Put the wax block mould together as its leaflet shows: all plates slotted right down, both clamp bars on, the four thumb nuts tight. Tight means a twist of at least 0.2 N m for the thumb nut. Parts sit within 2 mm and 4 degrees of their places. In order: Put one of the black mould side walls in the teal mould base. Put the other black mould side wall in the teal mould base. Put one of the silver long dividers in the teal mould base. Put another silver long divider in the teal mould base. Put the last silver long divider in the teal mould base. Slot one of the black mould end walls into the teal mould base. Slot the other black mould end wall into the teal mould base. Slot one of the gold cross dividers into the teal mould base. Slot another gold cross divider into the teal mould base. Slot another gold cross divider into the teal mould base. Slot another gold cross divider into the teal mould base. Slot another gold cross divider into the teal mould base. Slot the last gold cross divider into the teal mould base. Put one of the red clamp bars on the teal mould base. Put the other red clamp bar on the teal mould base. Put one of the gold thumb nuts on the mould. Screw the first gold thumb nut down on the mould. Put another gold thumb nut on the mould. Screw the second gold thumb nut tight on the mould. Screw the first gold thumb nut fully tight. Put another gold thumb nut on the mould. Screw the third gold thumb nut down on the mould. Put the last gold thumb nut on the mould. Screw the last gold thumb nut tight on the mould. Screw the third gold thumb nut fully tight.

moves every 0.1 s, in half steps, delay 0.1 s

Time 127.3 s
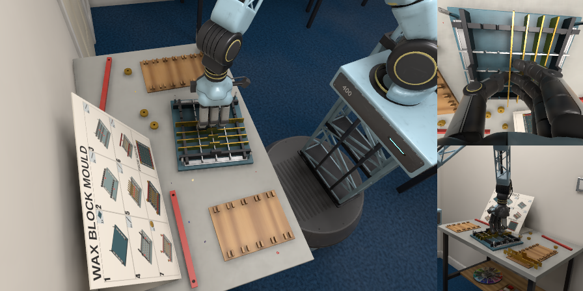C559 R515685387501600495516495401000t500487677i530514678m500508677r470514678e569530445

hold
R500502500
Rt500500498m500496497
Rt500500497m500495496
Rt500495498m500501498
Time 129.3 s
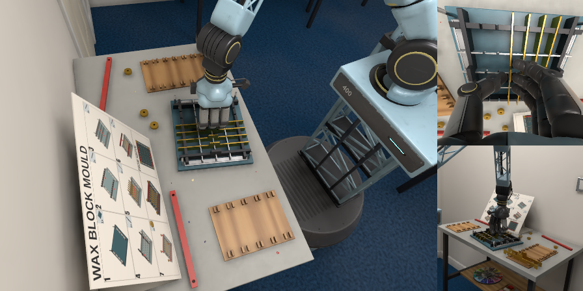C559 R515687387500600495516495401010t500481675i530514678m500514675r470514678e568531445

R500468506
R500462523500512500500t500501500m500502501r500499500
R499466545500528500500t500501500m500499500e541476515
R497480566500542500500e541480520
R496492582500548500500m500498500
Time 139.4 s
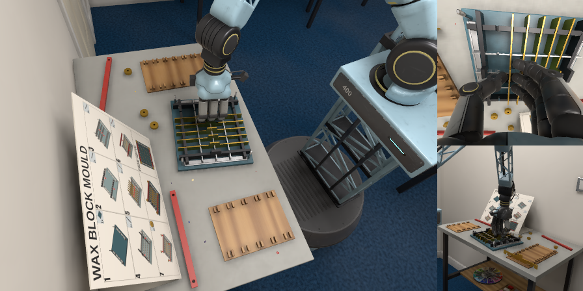C559 R514686393501600495516495401008t500482676i530514678m500514678r470514678e571531450

Rm500505502
Rm500506501
Rm500508501
R500500500t500501500m500501500
R501484502
R503468508502504499500
R505464526502516499500e534476507
R505470545500530500500e542474511
R506482566500542500500e542476513
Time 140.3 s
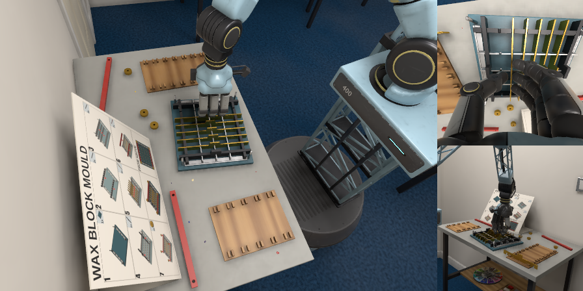C559 R515681396500600495511495401008t500484676i530514678m500514678r470514678e575528450

R506494578500550500500
R508500584500552500500
R508500586500554500500
R508498586500554500500
R508500584500552500500
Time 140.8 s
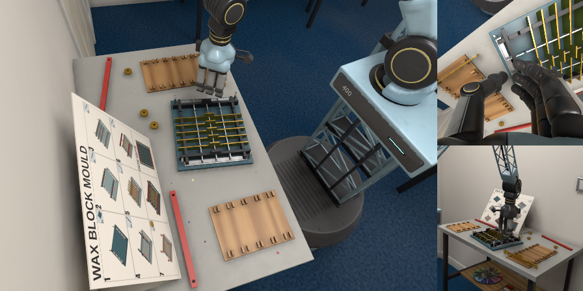C559 R517679416498600495467495406008t500484676i530514678m500514678r470514678e586522453

R508500586500552500500e527490512
R508500584502552499500e525492511
R508500584502552499500
R510500583500552500500
R510500583500552500500
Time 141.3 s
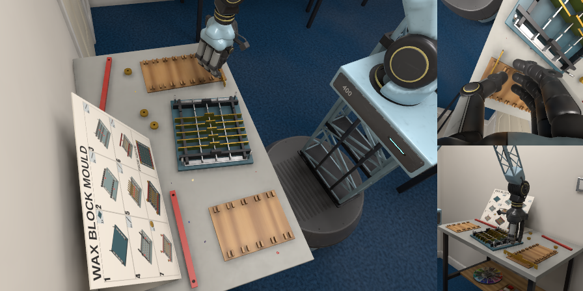C559 R519679439496600496426495433008t500484676i530514678m500514678r470514678e593520456

R508500580502548499500
R504508562502540499500
R504514543503530501500
R502518525503516501500
R501516510
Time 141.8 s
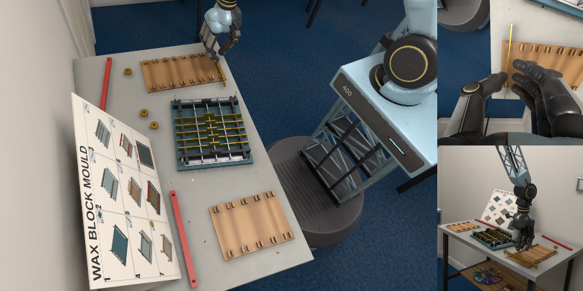C559 R521680457495600498406495467008t500484676i530514678m500514678r470514678e595520457

R499514503500500500500
R500510500
R500506500
R502504499
hold
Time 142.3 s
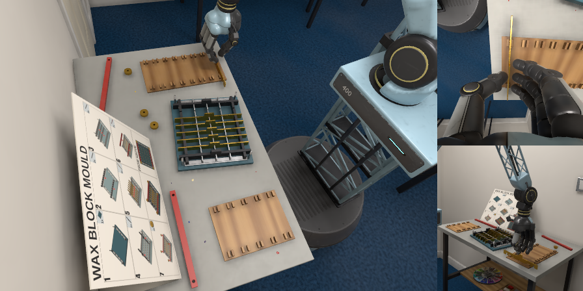C559 R521684459495600499405495469008t500484676i530514678m500514678r470514678e593521458

hold
hold
R500512500
R500524500e487514511
R500526500
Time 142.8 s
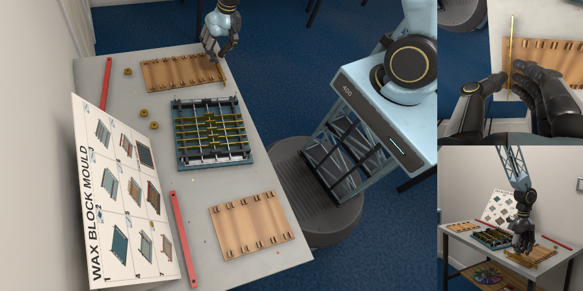C559 R521686459495600499405495470008t500484676i530514678m500514678r470514678e592522458

R500518500
R500512500
R500508500
R500506500
hold
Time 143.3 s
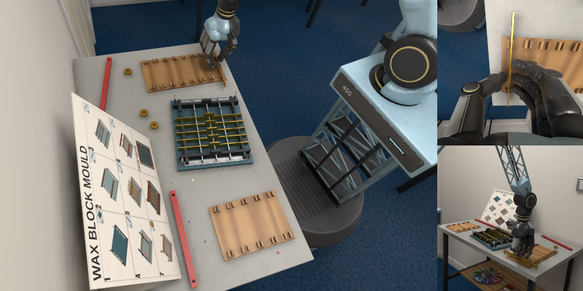C559 R521690459495600498405495469008t500484676i530514678m500514678r470514678e589525460

hold
hold
Rt500504500m500492497
hold
hold
Rt500503499m500495498
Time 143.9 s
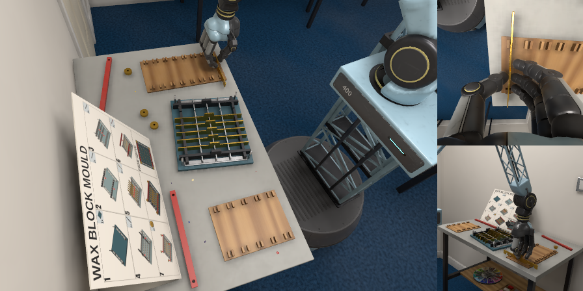C559 R521690459495600499405495469001t500486676i530514678m500510676r470514678e589525460

Rt500504499m500492497
Rt500505498m500489496
Rt500506497m500489495
Rt500507497m500488494
Rt500508496m500488494
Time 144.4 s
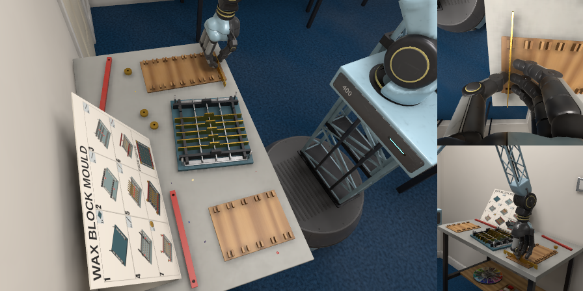C559 R521690459495600499405495469000t500486676i530514678m500508676r470514678e589525460

hold
hold
R500480500
R500456500
R501432496
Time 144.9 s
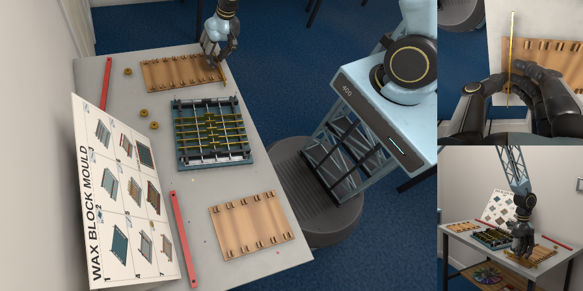C559 R521689459495600499405495469000t500486676i530514678m500508676r470514678e590524460

R498424488500496500500
R494444464500476500500
R492472441499456498500e512494498
R490492423499444498500e496506506
R490498417500440500500
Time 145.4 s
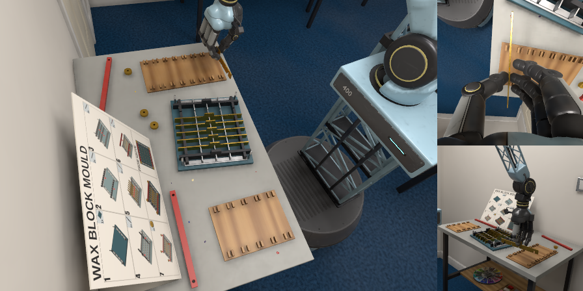C559 R520674452495600498411495454000t500486676i530514678m500508676r470514678e598517455

R489498413500440500500
R488500411500440500500
R489500413497440499500
R489500413497440499500
R488498415500440500500e470520506
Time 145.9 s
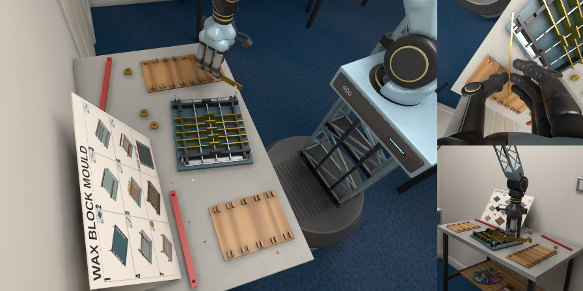C559 R517674429497600496450495414000t500486676i530514678m500508676r470514678e593519454

R489500413500440500500e468522505
R490500415498442501500
R489502419498444501500
R492510435498456501500
R494520458500470500500
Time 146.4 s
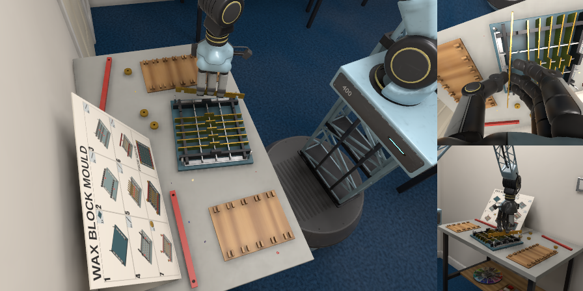C559 R514674406500600495503495400000t500486676i530514678m500508676r470514678e584524454

R497524478500484500500
R499524490
R502520499
R501512502
R500504500
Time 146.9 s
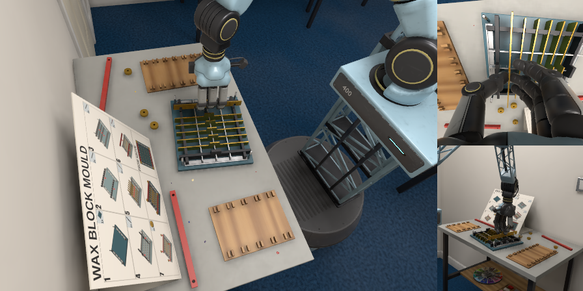C559 R513680400501600495517495402000t500486676i530514678m500508676r470514678e576529453

R500502500
hold
hold
hold
R500502500
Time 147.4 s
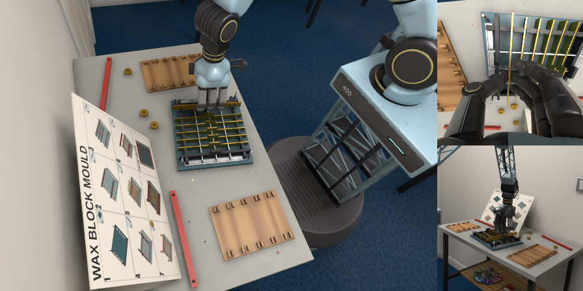C559 R513681400500600495517495402000t500486676i530514678m500508676r470514678e576529453

R502506499500502500500
R501510497
R502512499
R500512500
R499512498
